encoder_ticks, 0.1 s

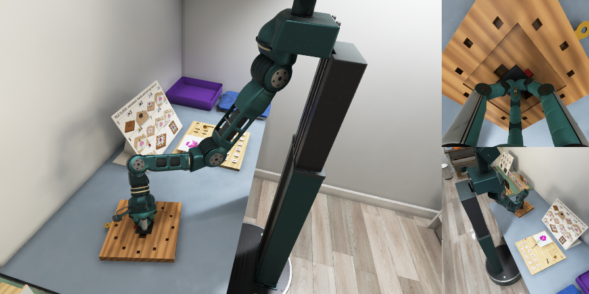R joints -34 26 72 39 -94 98, 415 306 35, 1 -1 -100, 50 -87 1, 1, tips 0 -9 151, 8 5 151, -7 4 151. Torso joints 703. Base. Camera 88 841 857, 12 -79 -60, -97 -21 9
1663,2341,2868,2495,983,3161,1,0,-9,151,8,5,151,-7,4,151,703,0,0,2048

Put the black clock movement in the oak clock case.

1663,2337,2884,2494,974,3169,15,0,9,140,-15,-10,134,16,-10,133,703,0,0,2048
